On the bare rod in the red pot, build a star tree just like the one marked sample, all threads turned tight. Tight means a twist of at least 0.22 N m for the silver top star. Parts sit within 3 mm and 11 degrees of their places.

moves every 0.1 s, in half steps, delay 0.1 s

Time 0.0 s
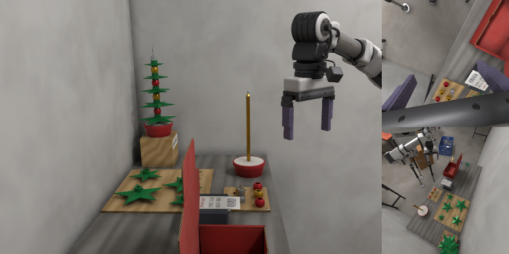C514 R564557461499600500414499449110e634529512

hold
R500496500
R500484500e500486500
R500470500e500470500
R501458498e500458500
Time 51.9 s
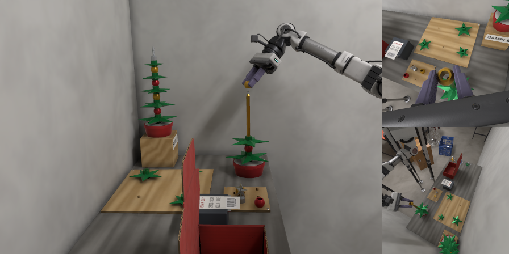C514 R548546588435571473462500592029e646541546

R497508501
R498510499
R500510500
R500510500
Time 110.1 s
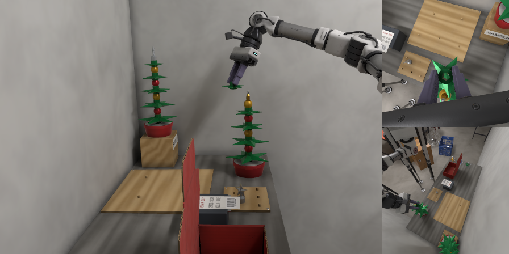C514 R538543587455586478454499589025e632518545

R546508501
R524508500
hold
hold
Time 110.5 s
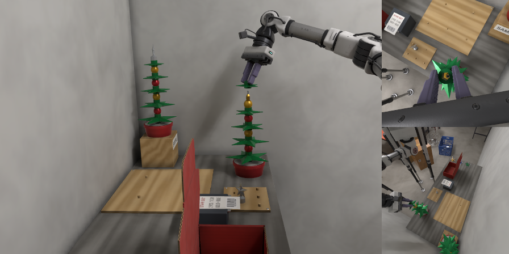C514 R549544587458586473445500584025e637520545

hold
R499502502
R497504503
R497508503500502500500
R499510502
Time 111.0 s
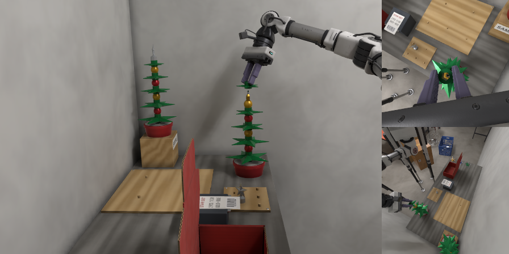C514 R548544587458586473445500584025e637520545

R500512500
R500512500
R499510502
R499510502
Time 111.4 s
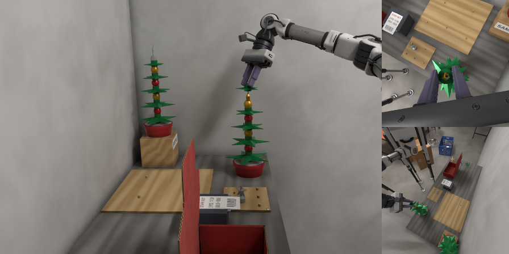C514 R548546588458586473446500584025e638521545

R500510500
R501510498
R500510500
R500512500
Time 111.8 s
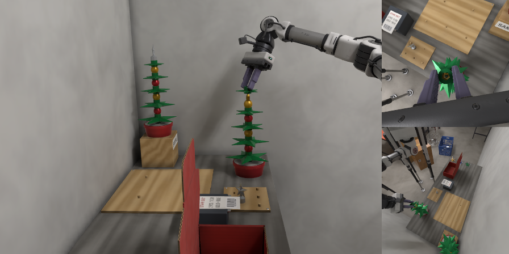C514 R548549588458586473446500584025e638522545

R500512500
R500510500
R500510500
R498512499
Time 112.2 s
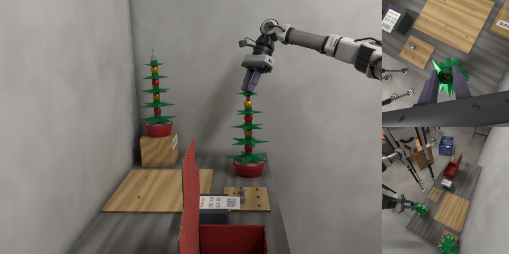C514 R548551588458586473446500584025e639523545

R497514501
R497510501
R498510499
R498512499
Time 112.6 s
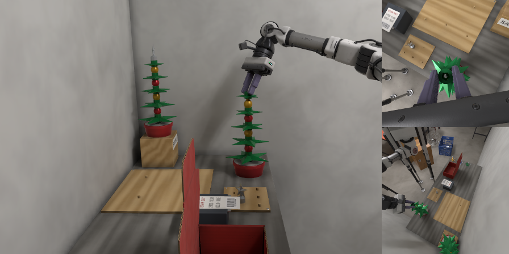C514 R548553588458587473446500584025e639524545

R499510502
hold
hold
R498502499500500500519
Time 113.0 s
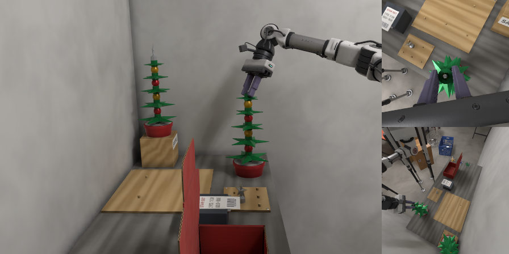C514 R548555588458587473446500584025e640525545

hold
hold
hold
hold
hold
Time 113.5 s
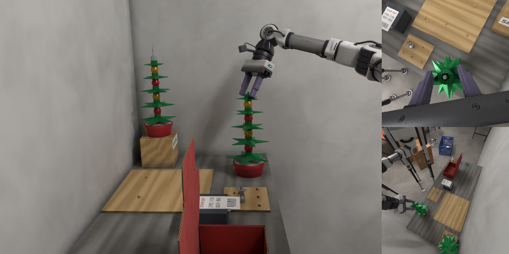C514 R548555588458587473446500584044e640525546

R504498502
R518488504
R537478501500498500500
R553468480503490497500
R556466453505480494500
